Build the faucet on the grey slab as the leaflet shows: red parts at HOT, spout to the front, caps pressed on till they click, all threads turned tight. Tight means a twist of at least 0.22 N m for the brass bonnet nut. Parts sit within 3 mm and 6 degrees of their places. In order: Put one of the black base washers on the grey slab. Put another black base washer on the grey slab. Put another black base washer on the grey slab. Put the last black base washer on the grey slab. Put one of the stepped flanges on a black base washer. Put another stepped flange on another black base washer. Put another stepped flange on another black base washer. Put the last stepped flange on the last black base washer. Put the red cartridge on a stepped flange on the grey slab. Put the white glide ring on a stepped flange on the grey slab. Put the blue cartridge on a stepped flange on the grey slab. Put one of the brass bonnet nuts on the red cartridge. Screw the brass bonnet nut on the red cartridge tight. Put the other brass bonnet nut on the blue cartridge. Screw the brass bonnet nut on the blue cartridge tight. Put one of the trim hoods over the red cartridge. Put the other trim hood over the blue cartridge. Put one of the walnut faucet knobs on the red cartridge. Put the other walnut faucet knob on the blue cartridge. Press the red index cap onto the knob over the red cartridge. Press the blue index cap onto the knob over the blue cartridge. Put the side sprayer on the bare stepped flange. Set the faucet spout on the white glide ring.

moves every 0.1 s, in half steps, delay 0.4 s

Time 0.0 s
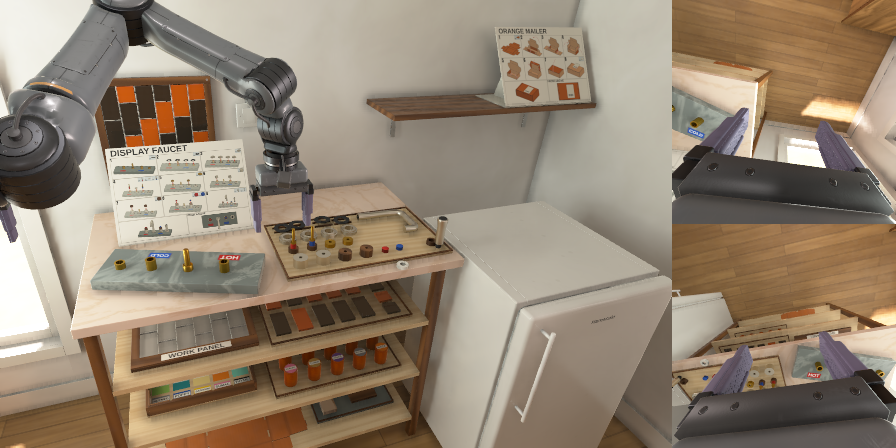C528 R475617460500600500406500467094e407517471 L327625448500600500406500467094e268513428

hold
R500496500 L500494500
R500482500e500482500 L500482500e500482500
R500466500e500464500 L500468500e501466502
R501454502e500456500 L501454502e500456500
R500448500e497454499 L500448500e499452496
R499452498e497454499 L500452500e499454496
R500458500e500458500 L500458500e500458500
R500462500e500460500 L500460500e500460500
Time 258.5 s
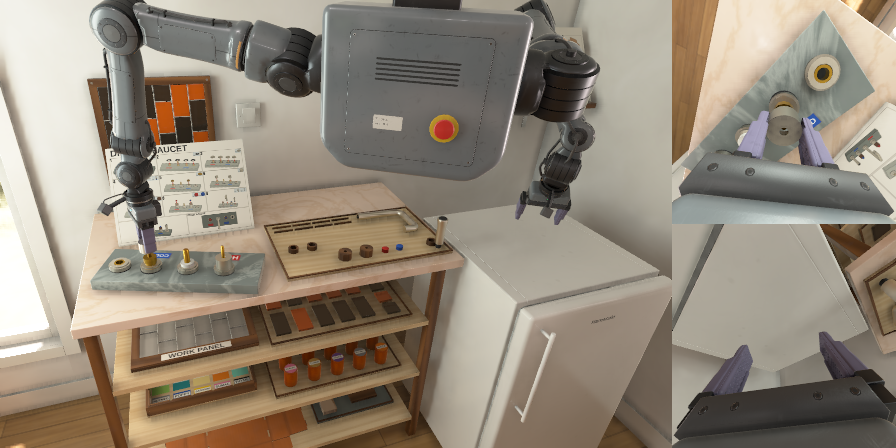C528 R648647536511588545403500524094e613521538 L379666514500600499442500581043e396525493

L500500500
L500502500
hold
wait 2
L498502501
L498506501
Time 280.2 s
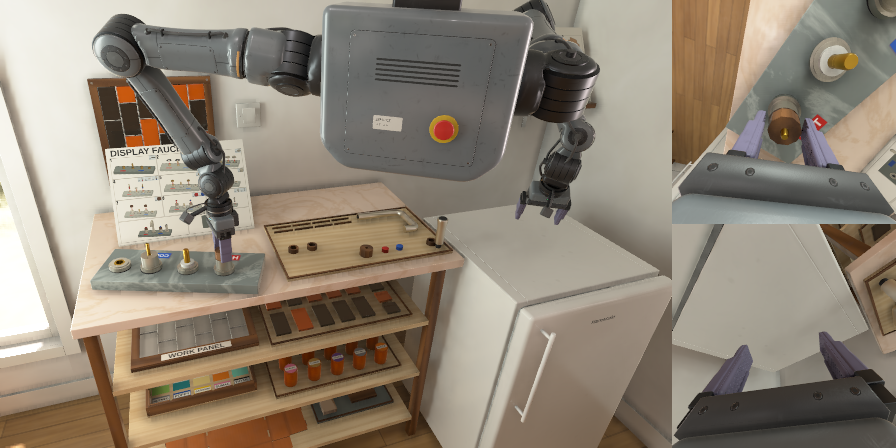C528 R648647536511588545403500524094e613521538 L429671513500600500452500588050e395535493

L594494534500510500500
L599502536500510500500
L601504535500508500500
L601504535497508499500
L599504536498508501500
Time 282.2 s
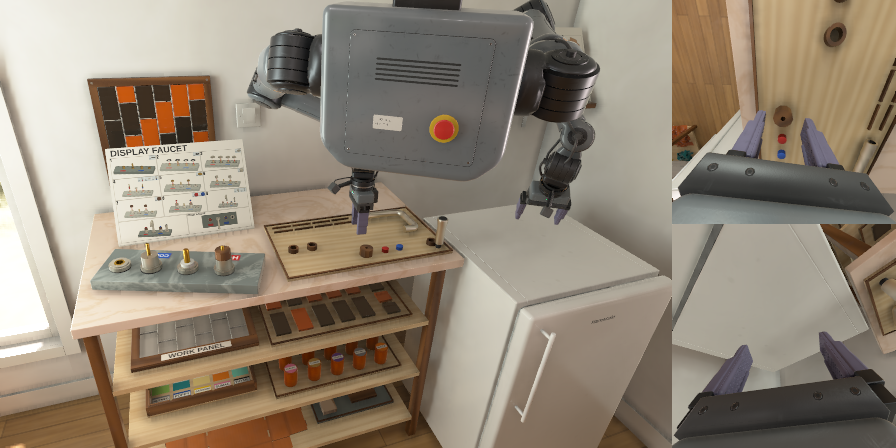C528 R648646536511588545403500524094e613521538 L523665546500600500481500598050e457568563

hold
L500500500
hold
L500502500
L500520500
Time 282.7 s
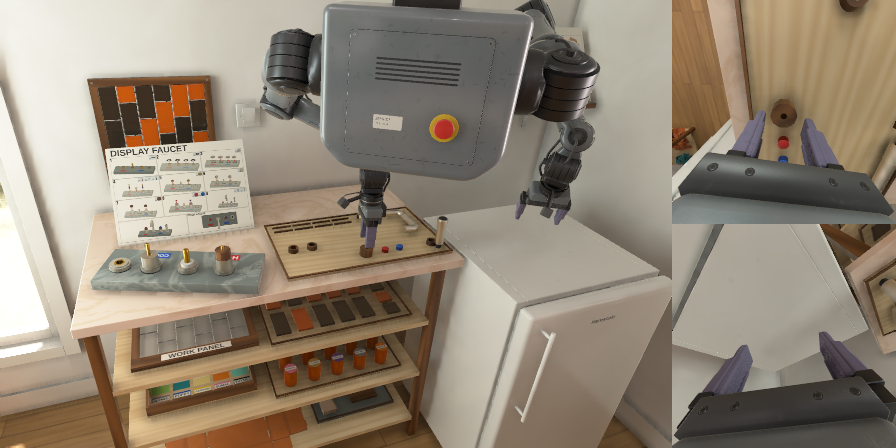C528 R648647536511589545403500524094e613521538 L531678549500600500484500599050e466575562

L502538499
L501542497
L499536498500500500460
L498522501500500500460
L500508500499500498460
hold
L500500500500500500460
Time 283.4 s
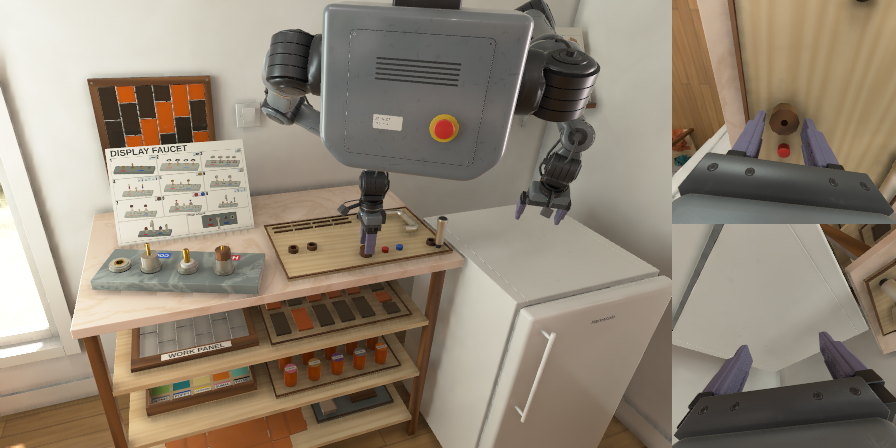C528 R648647536511589545403500524094e613521538 L531683548500600500484500599050e467579560

hold
hold
hold
hold
hold
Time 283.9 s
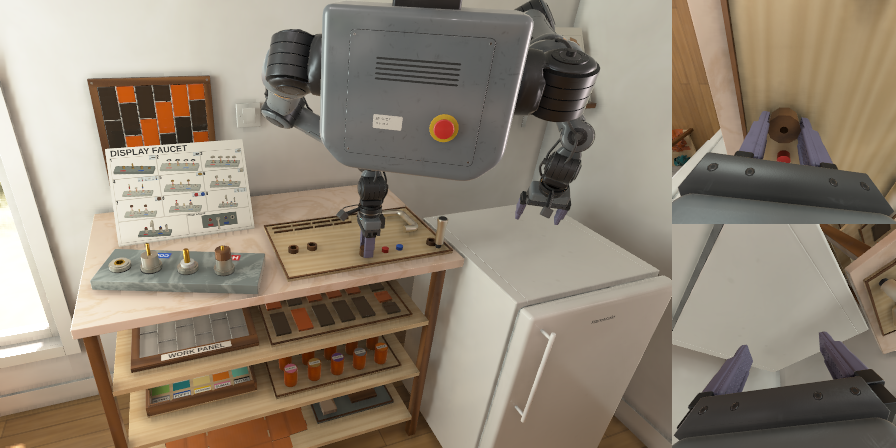C528 R648647536511588545403500524094e613521538 L531687548500600500484500599040e467580559

hold
L497474499
L493444498500498500500
L483422499500496500500e474456517
L475408496500494500500
L462406494501492502500
L447412495501492502500e448440507
L427432497498492501500e430428500
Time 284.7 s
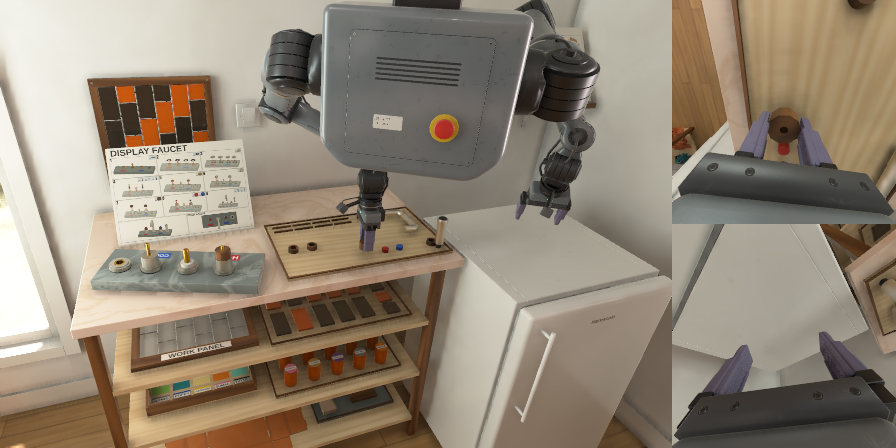C528 R648647536511589545403500524094e613521538 L530681548500600500483500599040e465577560

L406454498498492501500
L395476496498492501500
L393492496500492500500
L394498498500492500500
L394498498500492500500
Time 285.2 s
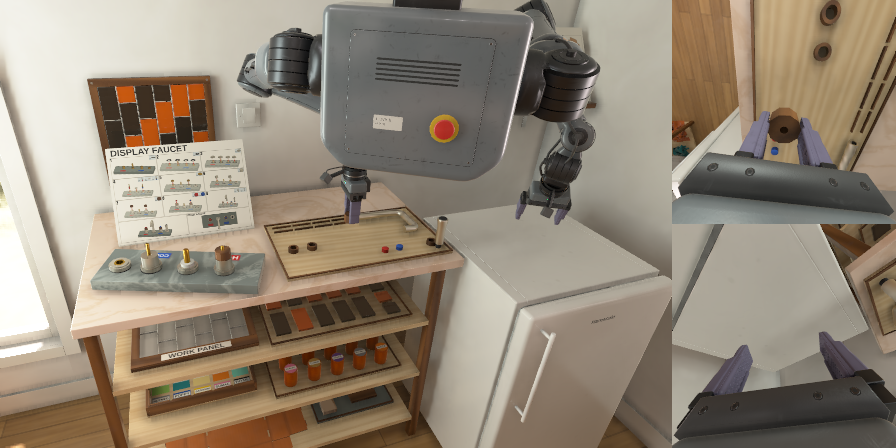C528 R648647536511588545403500524094e613521538 L515656547500600500476500597040e451561563

L393498496500494500500
L391498495501494502500
L394498492501492502500
L395498489500492500500
L393498484500492500500
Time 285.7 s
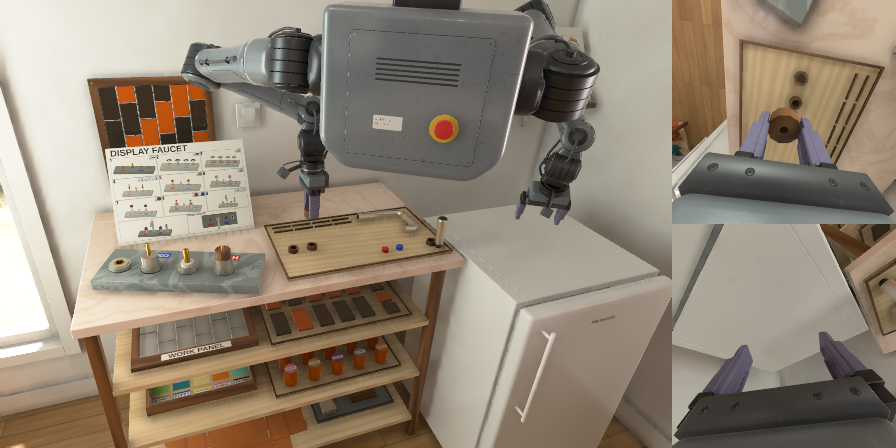C528 R648647536511588545403500524094e613521538 L488654547501600500469500595040e421553545

L394498481500492500500
L397498476500492500500
L396500474500492500500
L397498470500492500500e484472402
L397498465500492500500e492478408
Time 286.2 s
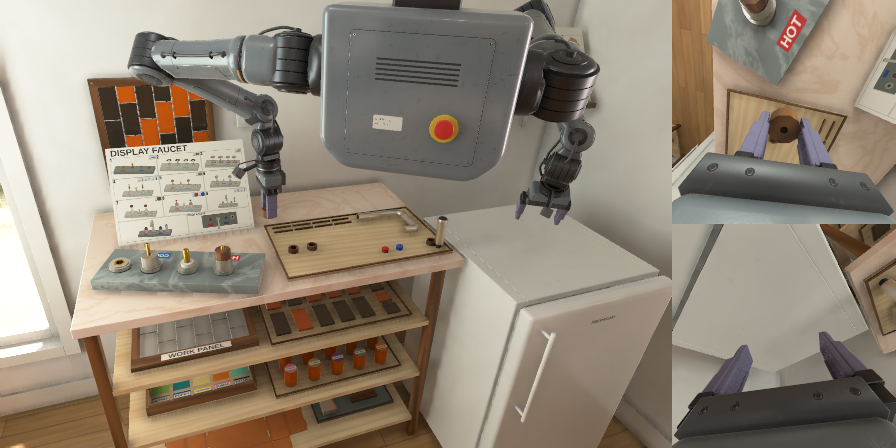C528 R648647536511589545403500524094e613521538 L455653543500600500461500592040e401545516

L400498462500492500500e498478414
L402498460501492502500
L403498457501494502500
L403498457500494500500
L401498458500492500500
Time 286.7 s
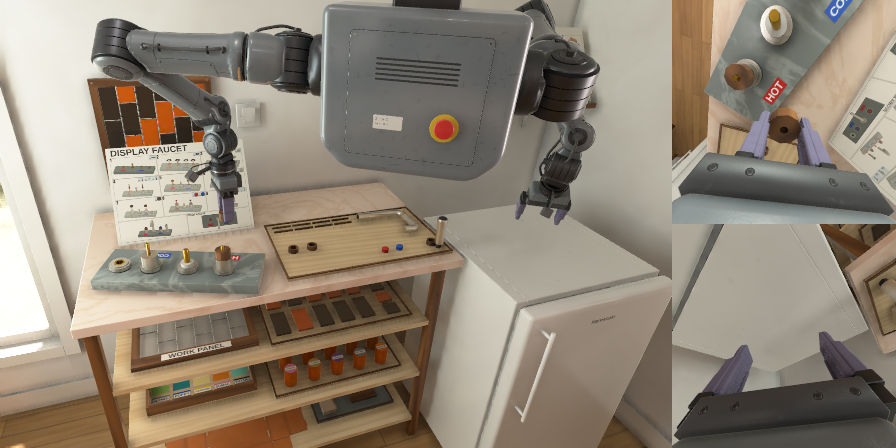C528 R648647536511589545403500524094e613521538 L426653535500600500455500589039e395537489

L403498457500492500500e508488461
L410502459500492500500e507494470
L423506465501494502500e504496482
L452518476
L480528490500498500500
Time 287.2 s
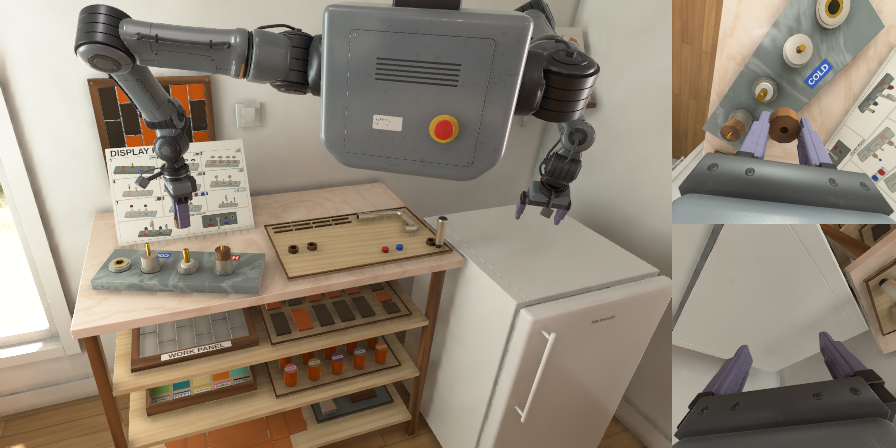C528 R648647536511589545403500524094e613521538 L398652523500600500448500586039e397530472

L496522499
hold
hold
hold
L484502491
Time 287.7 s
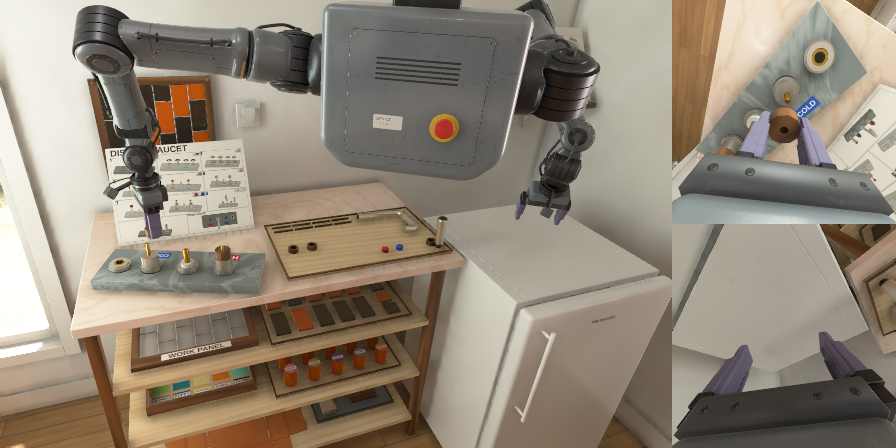C528 R648647536511589545403500524094e613521538 L384656516500600500445500584039e397530469

L471508482
L476516485
L491520492
L498514501
L498504501
hold
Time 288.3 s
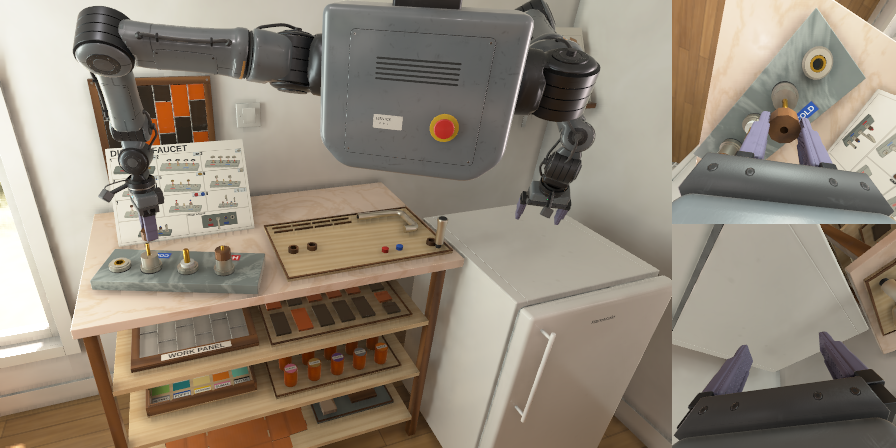C528 R648647536511589545403500524094e613521538 L381658515500600500445500584039e397531469

hold
hold
L500504500
L500510500
L500512500
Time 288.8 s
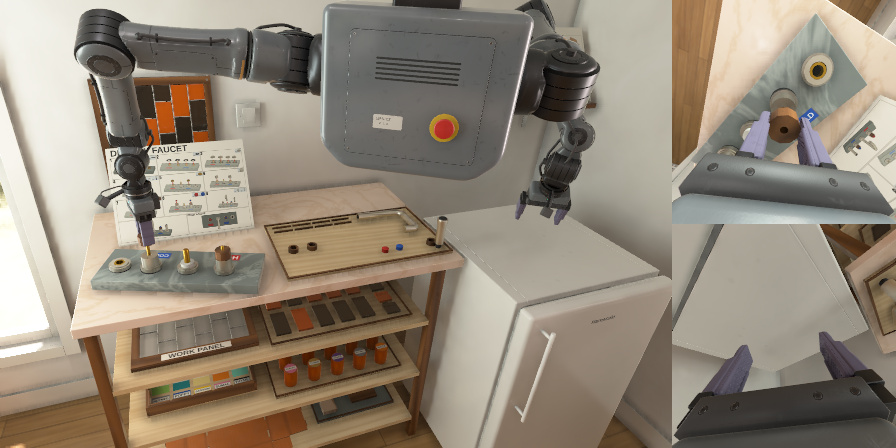C528 R648647536511588545403500524094e613521538 L379661514500600500445500584039e397532471

L502510499
hold
hold
L500504500
hold
hold
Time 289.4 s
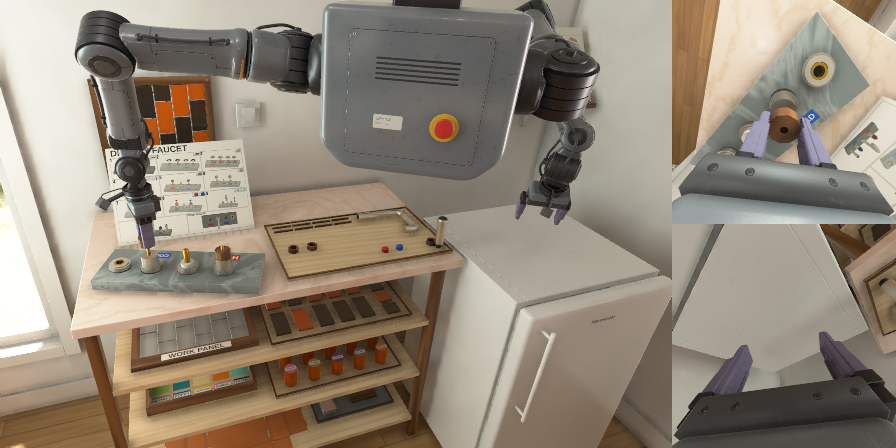C528 R648647536511589545403500524094e613521538 L379663514500600500445500584039e396533472

L500508500
L500512500
L500514500
L500516500
L500518500
L500516500
L500516500
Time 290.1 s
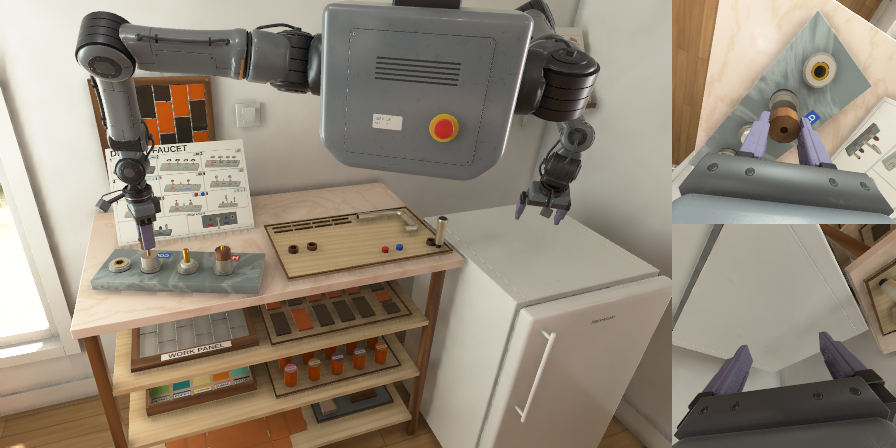C528 R648647536511589545403500524094e613521538 L379664514500600500445500584039e396533473

L500516500
L500516500
L500518500e499514509
L500518500e499516509
L500516500
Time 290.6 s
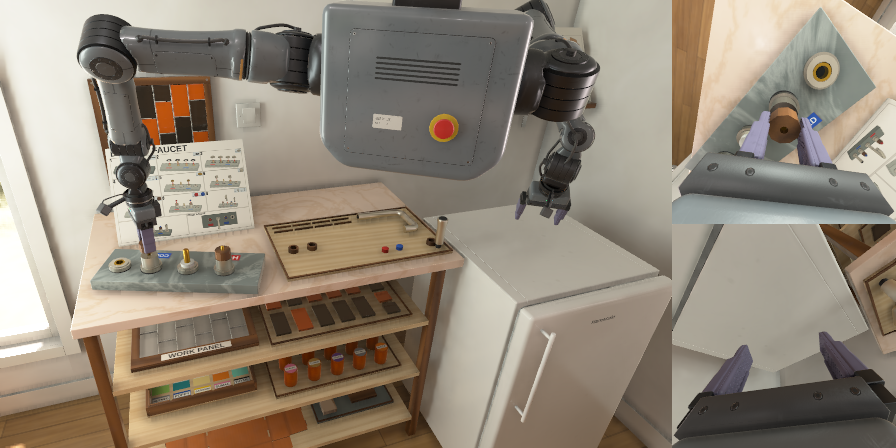C528 R648647536511589545403500524094e613521538 L379666514500600500445500584039e396535474

L500516500
L500516500
L500516500
L500516500
L502516499
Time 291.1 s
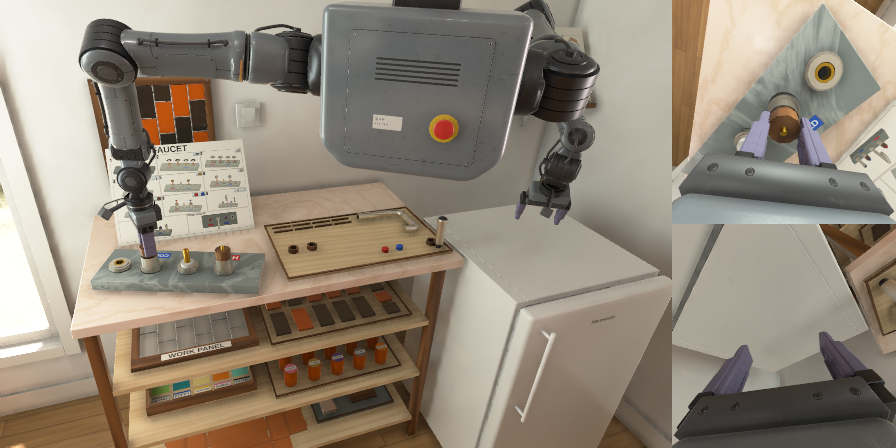C528 R648647536511588545403500524094e613521538 L379669514500600500445500584039e396537476

hold
hold
hold
L501506502
L501502502500500500513
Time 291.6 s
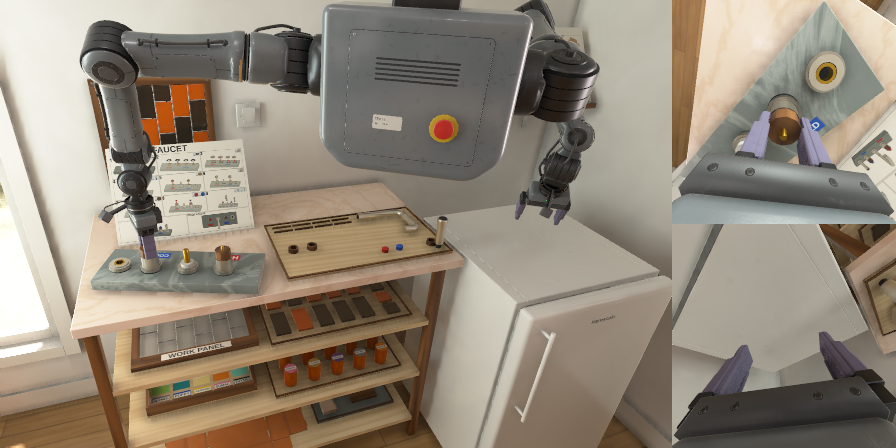C528 R648647536511588545403500524094e613522538 L379671514500600500445500584039e395537477

hold
hold
hold
L500494500
L499472498
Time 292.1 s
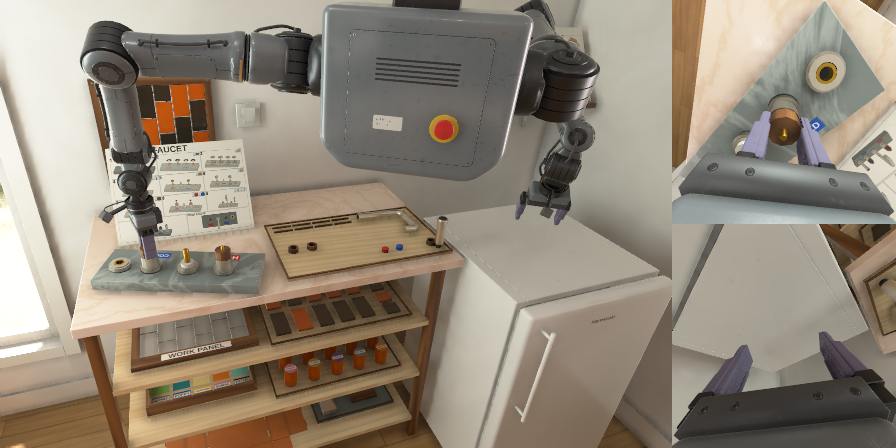C528 R648647535511589545403500524094e613522538 L379671514500600500445500584038e395537477

L504452501500500500481
L530448507500504500500
L560456514500510500500e507480470
L585476520500510500500e504490486
L599494525500510500500e498502507
